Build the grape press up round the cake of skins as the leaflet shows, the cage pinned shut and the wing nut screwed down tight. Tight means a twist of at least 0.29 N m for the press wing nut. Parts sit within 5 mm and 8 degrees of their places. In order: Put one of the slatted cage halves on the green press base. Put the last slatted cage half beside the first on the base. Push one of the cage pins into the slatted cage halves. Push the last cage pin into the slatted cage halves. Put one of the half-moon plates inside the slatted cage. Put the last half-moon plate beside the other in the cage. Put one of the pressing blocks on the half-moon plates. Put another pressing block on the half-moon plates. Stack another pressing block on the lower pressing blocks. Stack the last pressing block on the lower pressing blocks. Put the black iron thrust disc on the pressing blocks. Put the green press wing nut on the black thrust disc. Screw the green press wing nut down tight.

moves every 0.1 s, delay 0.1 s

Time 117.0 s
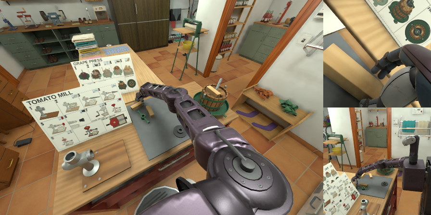C547 R462641395500600500436500576041t513512605i520566606m505566605r491534555l482533550e518574330

hold
Rt500505500i500494500
Rt500505500i500494500m500495500
Rt500504500i500494500m500495500
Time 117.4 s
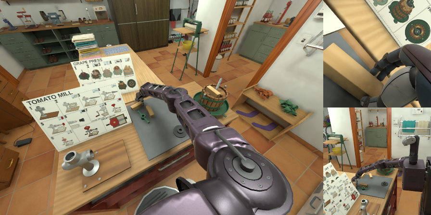C547 R462642395500600500436500576032t513517605i520561606m505561605r491534555l482533550e518574330

Rt500504500i500494500
Rt500499500i500498499
Rt500509498i499495498m500497499l500500499
Rt501518495i499491497m500494497r500500498l501500498
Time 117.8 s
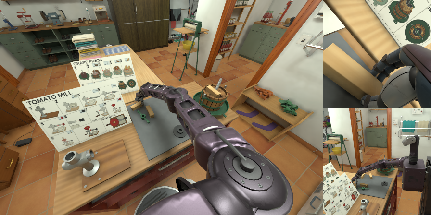C547 R462641395500600500436500576027t513517605i520557605m505558605r491534555l482533550e518574330

Rt502525492i498489497m499491496
Rr500500498l501501498
Ri498488497m499490497r500500498l501500498
Rr500500498
